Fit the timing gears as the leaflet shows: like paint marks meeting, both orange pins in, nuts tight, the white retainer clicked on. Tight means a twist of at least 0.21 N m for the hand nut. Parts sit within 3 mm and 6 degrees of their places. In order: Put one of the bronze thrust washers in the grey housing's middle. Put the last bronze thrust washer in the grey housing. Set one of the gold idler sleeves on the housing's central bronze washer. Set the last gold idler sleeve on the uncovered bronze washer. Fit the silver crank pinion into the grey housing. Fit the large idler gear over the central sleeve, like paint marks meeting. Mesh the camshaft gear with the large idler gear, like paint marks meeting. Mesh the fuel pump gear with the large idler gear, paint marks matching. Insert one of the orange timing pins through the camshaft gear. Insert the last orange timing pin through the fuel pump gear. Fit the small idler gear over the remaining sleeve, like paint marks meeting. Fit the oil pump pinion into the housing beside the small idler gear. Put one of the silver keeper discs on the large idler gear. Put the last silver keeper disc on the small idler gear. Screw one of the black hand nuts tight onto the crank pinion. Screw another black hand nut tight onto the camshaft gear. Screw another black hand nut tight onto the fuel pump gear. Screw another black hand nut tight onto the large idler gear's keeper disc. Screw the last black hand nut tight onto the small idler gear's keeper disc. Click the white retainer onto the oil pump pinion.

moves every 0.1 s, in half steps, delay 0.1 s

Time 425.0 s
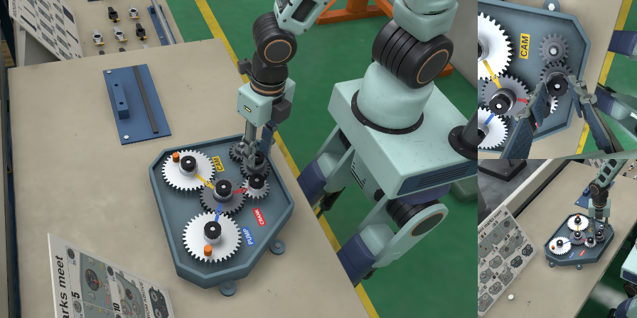C549 R524679410500600500572500570041e570535417

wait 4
R500500500500500500478
hold
hold
hold
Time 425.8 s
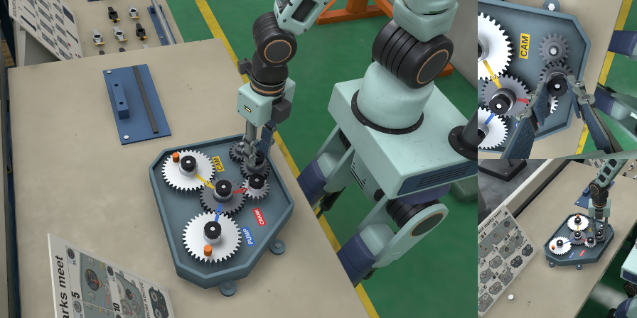C549 R524679410500600500572500570032e570535417

hold
hold
hold
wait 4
R500500500500500500514
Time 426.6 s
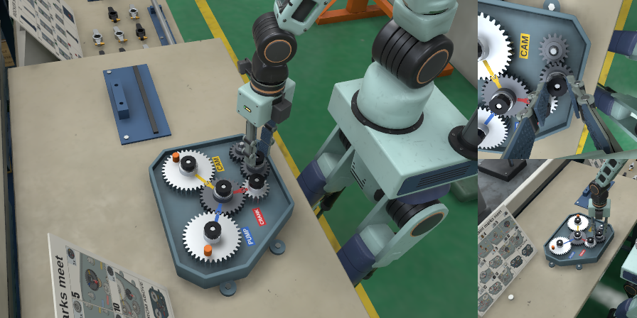C549 R524679410500600500572500570031e570535417

R500500500500500500509
hold
hold
hold
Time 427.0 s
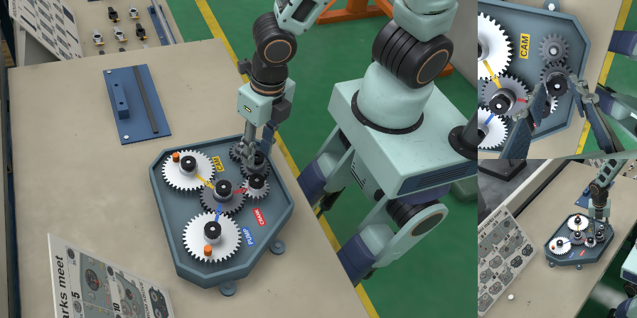C549 R524679410500600500572500570040e570535417

hold
hold
hold
R500500500500500500478
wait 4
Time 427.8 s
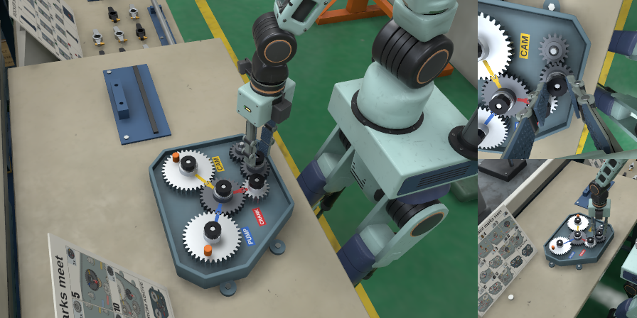C549 R524679410500600500572500570032e570535417

hold
hold
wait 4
R500500500500500500514
R500500500500500500509
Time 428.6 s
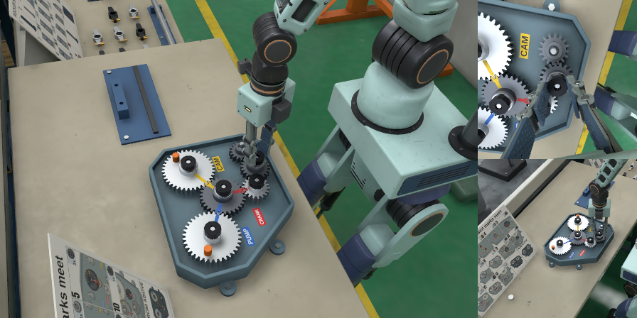C549 R524679410500600500572500570031e570535417

hold
hold
hold
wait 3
R500500500500500500478
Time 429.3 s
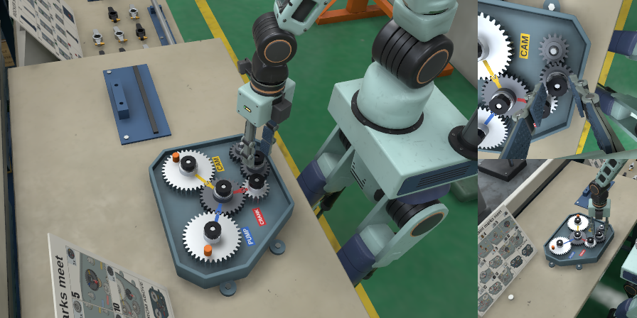C549 R524679410500600500572500570040e570535417

hold
hold
hold
hold
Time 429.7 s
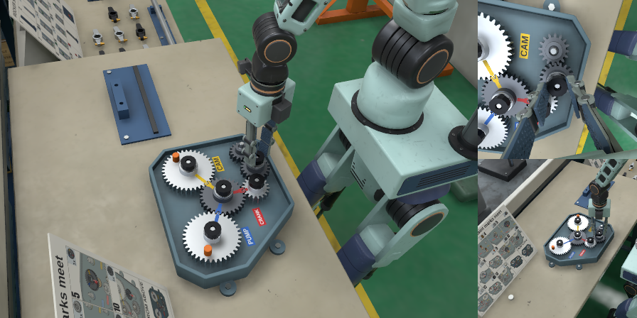C549 R524679410500600500572500570032e570535417

hold
hold
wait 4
R500500500500500500514
R500500500500500500509
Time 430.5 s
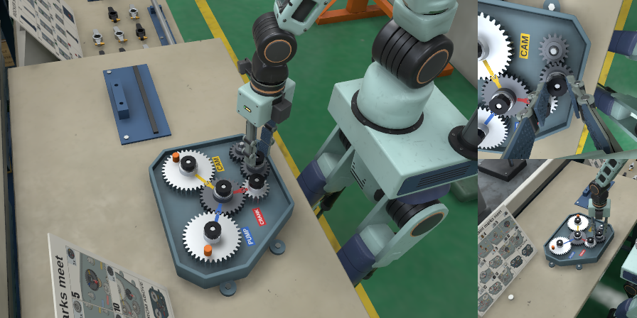C549 R524679410500600500572500570031e570535417

hold
hold
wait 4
R500500500500500500478
hold
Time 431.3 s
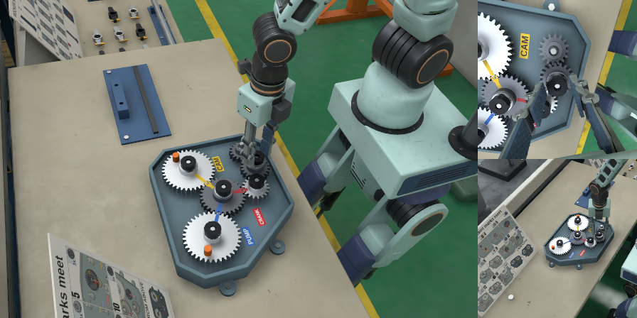C549 R524679410500600500572500570040e570535417

hold
hold
hold
hold
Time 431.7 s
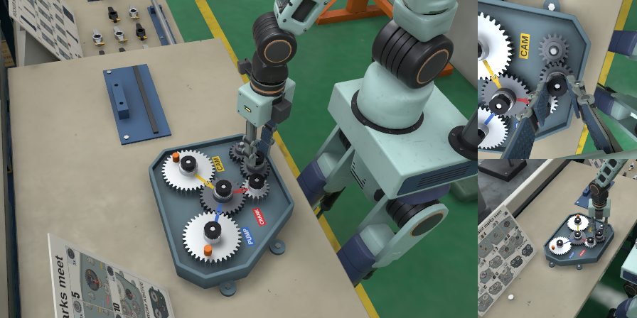C549 R524679410500600500572500570032e570535417

hold
hold
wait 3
R500500500500500500514
R500500500500500500509
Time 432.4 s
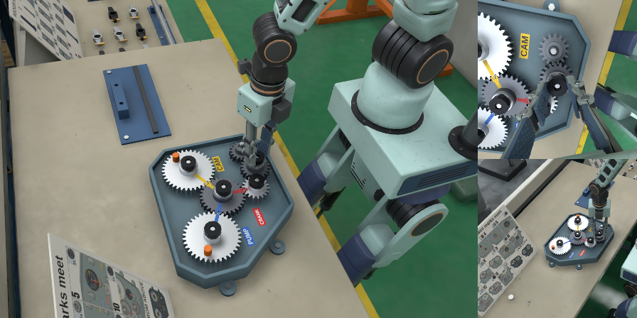C549 R524679410500600500572500570031e570535417

hold
hold
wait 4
R500500500500500500478
hold
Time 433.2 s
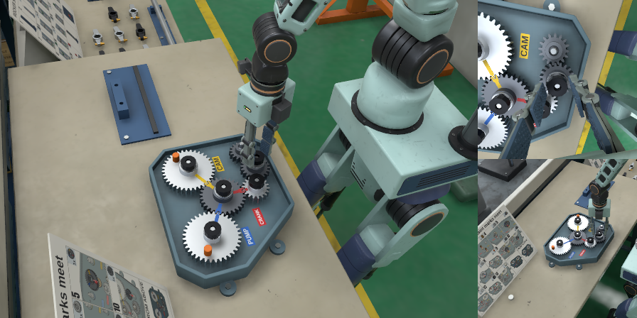C549 R524679410500600500572500570040e570535417

hold
hold
hold
hold
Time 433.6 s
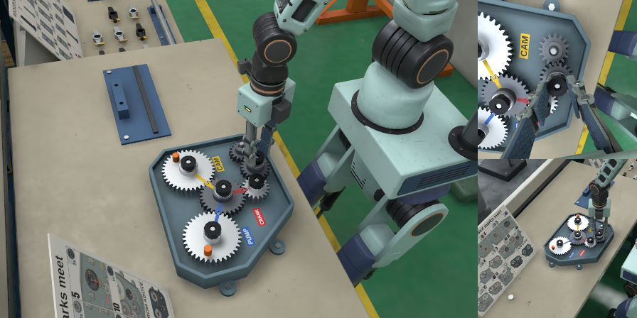C549 R524679410500600500572500570031e570535417

hold
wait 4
R500500500500500500515
R500500500500500500509
hold
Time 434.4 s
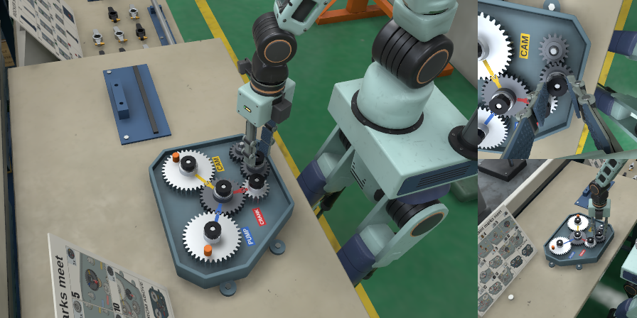C549 R524679410500600500572500570037e570535417

hold
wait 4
R500500500500500500478
hold
hold
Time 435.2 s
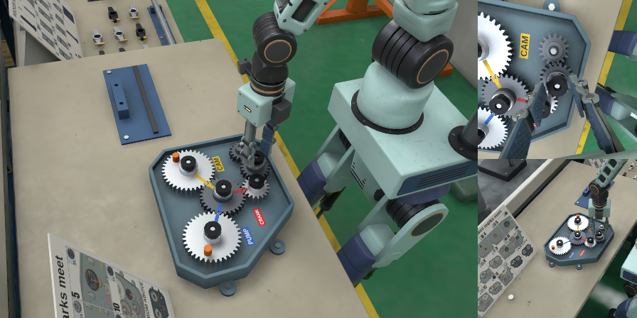C549 R524679410500600500572500570039e570535417

hold
hold
hold
hold
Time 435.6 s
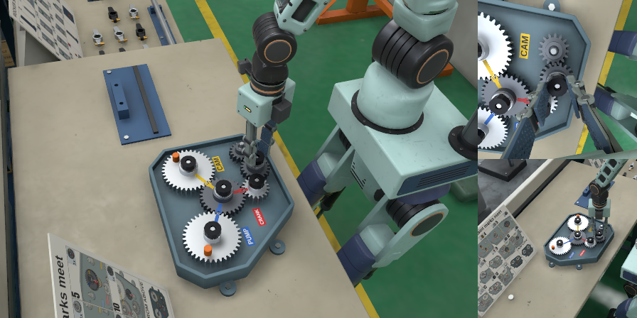C549 R524679410500600500572500570031e570535417

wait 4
R500500500500500500514
R500500500500500500509
hold
hold
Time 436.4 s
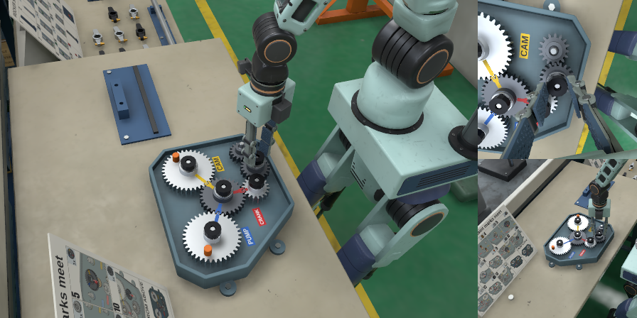C549 R524679410500600500572500570038e570535417

hold
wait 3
R500500500500500500478
hold
hold
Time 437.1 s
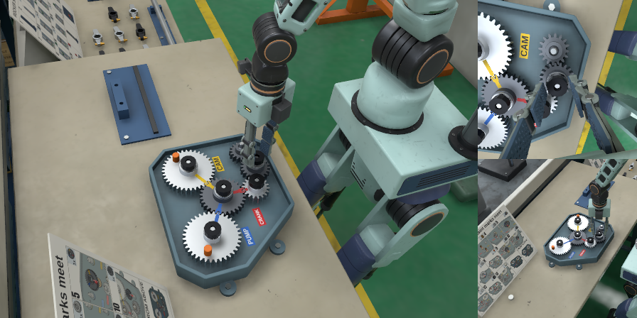C549 R524679410500600500572500570036e570535417

hold
hold
hold
hold
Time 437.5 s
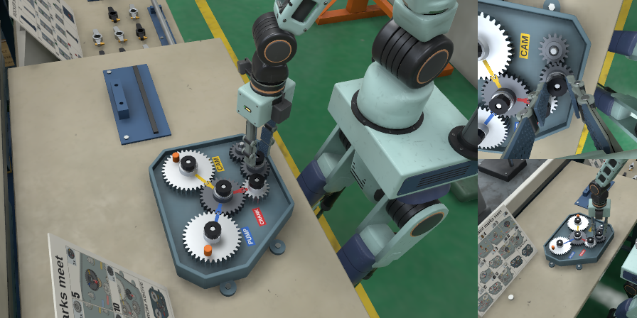C549 R524679410500600500572500570031e570535417

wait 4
R500500500500500500515
R500500500500500500509
hold
hold
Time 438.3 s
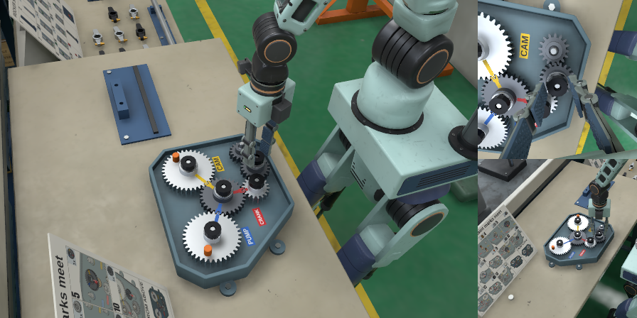C549 R524679410500600500572500570041e570535417

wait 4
R500500500500500500478
hold
hold
hold
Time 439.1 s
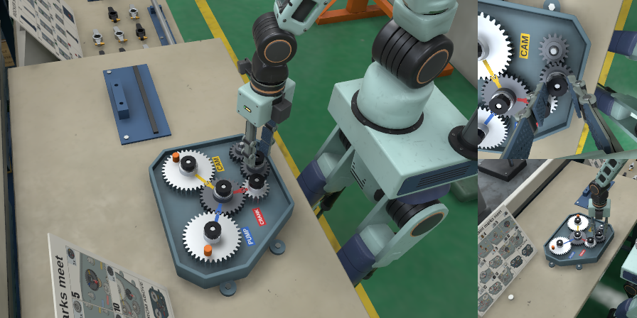C549 R524679410500600500572500570032e570535417

hold
hold
hold
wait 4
R500500500500500500514
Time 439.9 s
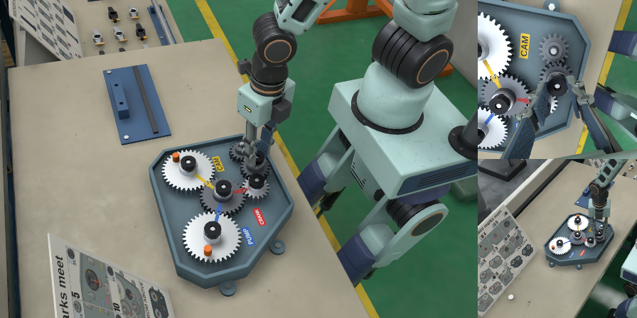C549 R524679410500600500572500570031e570535417

R500500500500500500509
hold
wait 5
R500500500500500500478
hold
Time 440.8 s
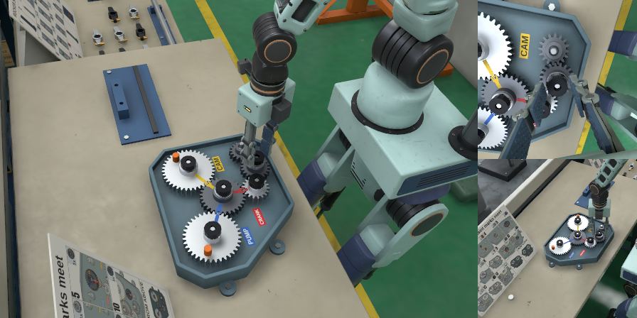C549 R524679410500600500572500570040e570535417

hold
hold
hold
hold
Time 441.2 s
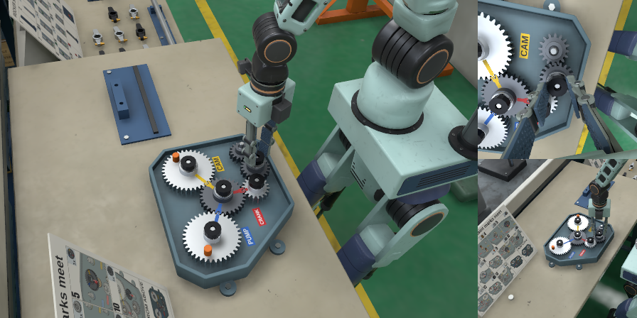C549 R524679410500600500572500570032e570535417

hold
hold
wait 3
R500500500500500500515
R500500500500500500509
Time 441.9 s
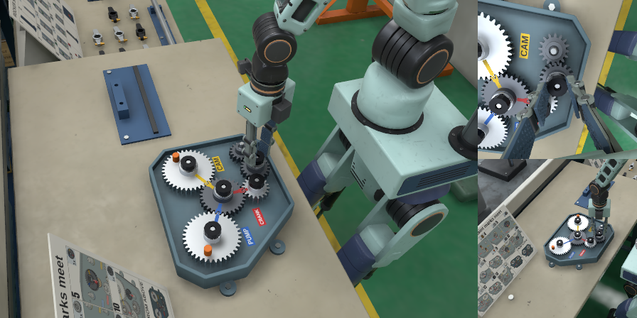C549 R524679410500600500572500570032e570535417

hold
hold
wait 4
R500500500500500500478
hold
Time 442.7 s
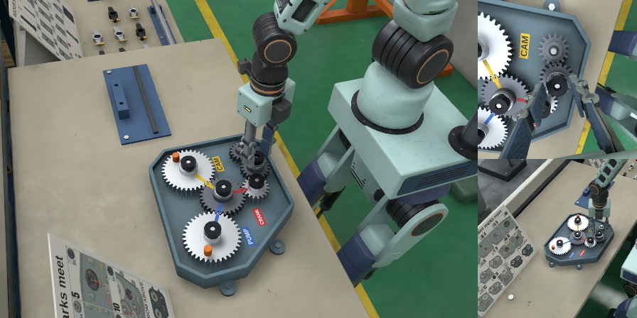C549 R524679410500600500572500570040e570535417

hold
hold
hold
hold
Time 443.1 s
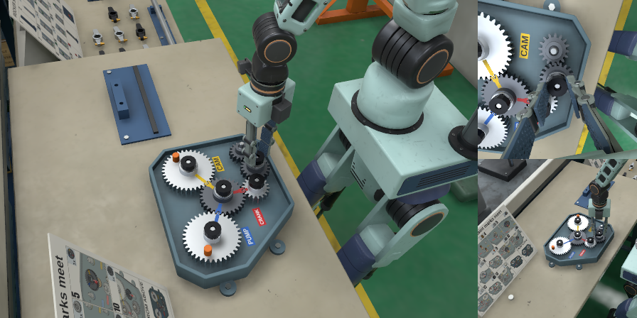C549 R524679410500600500572500570031e570535417

hold
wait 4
R500500500500502500515
R500500500500502500509
hold
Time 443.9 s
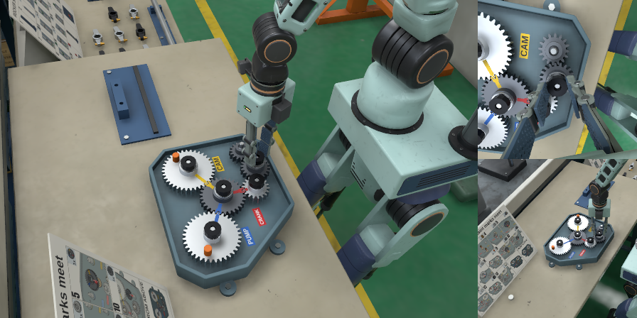C549 R524679410500600500572500570033e570535417

hold
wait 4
R500500500500500500478
hold
hold
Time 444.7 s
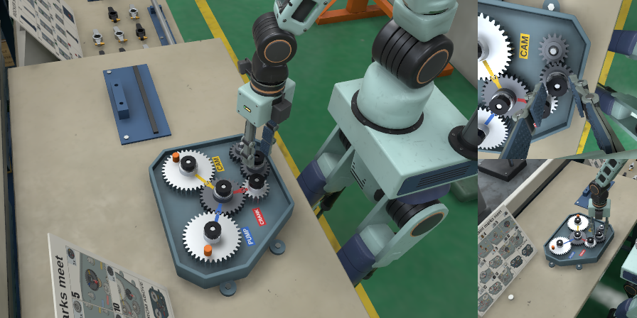C549 R524679410500600500572500569037e570535417

hold
hold
hold
hold
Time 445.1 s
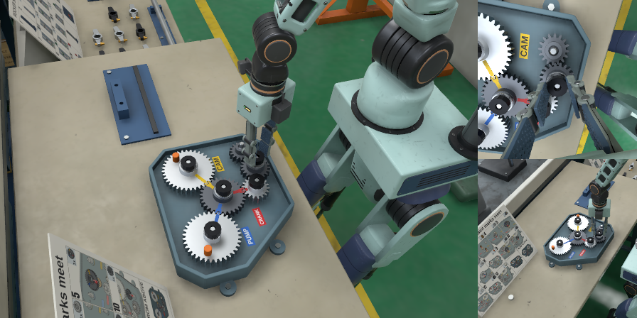C549 R524679410500600500572500569031e570535417

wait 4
R500500500500500500514
R500500500500500500509
hold
hold
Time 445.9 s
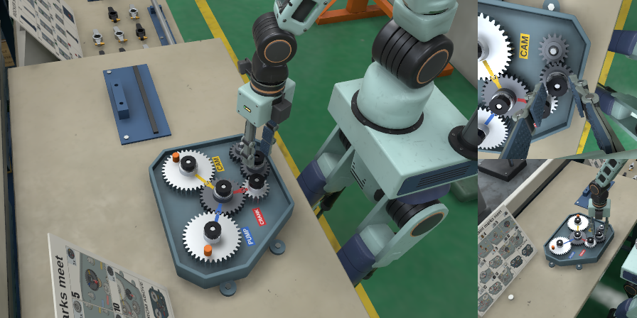C549 R524679410500600500572500569040e570535417

hold
hold
hold
hold
R500500500500500500478
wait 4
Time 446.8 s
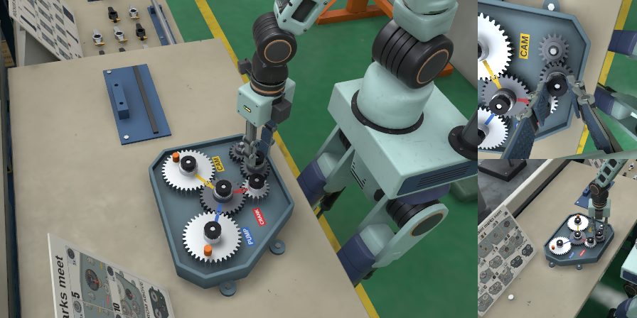C549 R524679410500600500572500569032e570535417

hold
hold
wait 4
R500500500500500500514
R500500500500500500509
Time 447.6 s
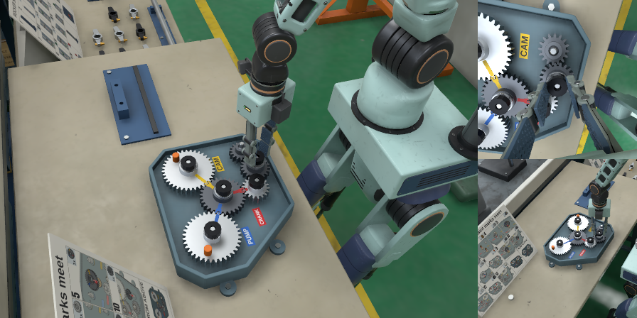C549 R524679410500600500572500569031e570535417

hold
hold
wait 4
R500500500500500500478
hold
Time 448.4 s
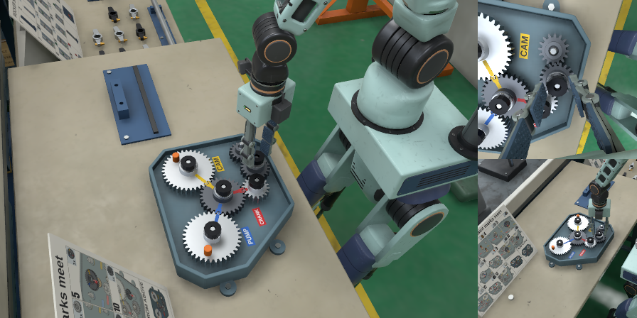C549 R524679410500600500572500569040e570535417

hold
hold
hold
hold
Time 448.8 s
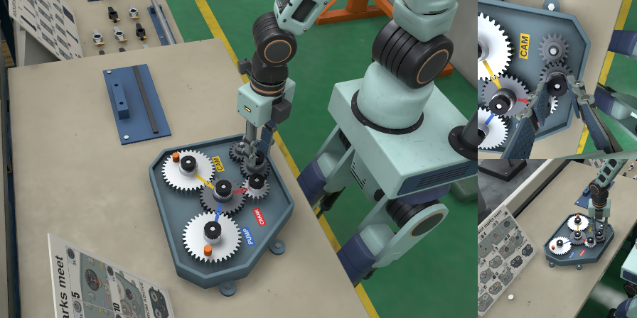C549 R524679410500600500572500569031e570535417

hold
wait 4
R500500500500500500515
R500500500500500500509
hold
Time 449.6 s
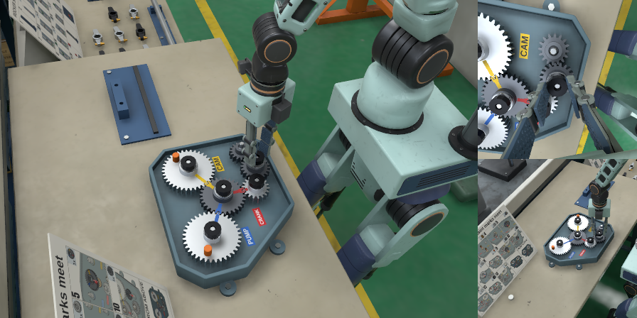C549 R524679410500600500572500569035e570535417

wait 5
R500500500500500500478
hold
hold
hold
hold
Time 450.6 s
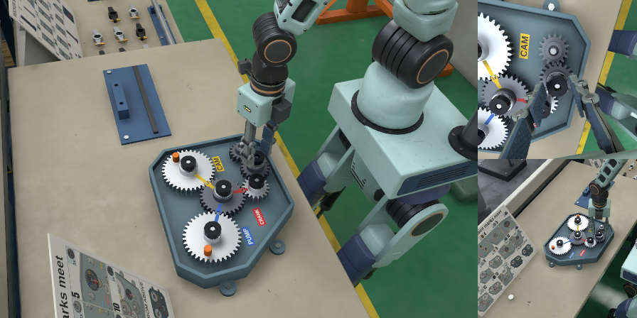C549 R524679410500600500572500569039e570535417

hold
hold
hold
hold
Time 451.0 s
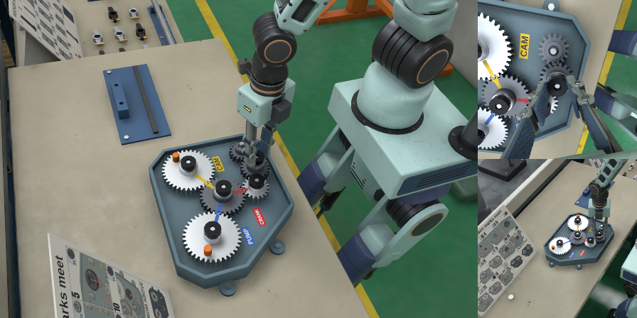C549 R524679410500600500572500569031e570535417

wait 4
R500500500500500500515
R500500500500500500509
hold
hold
